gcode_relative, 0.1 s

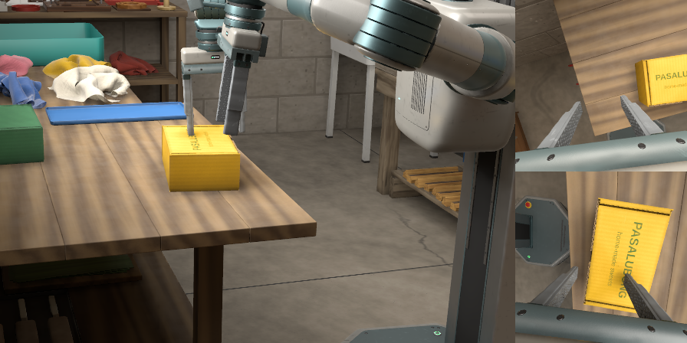R 536 -48 90, -5 0 -100, 100 -2 -5, 95. L 561 224 174, 13 0 -99, -2 -100 -1, 80. Base. Camera 816 1655 549, -20 -93 -30, -98 20 3

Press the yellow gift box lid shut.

T1 G91 G1 X0.7 Y-1.2 Z6.2 A0.0 B0.0 C0.0 S94.1
